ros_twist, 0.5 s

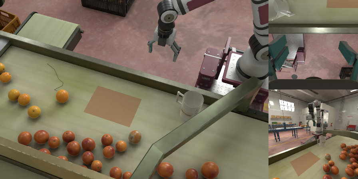R 464 -424 327, 0 0 -100, 0 -100 0, 106. Camera 1336 -220 1341, -52 -21 -83, -35 93 -1

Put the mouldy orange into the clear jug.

twist: {linear: {x: 0.203, y: -0.015, z: -0.099}, angular: {x: 0.01, y: 0.00, z: 0.00}}
gripper: {position: 0.100}
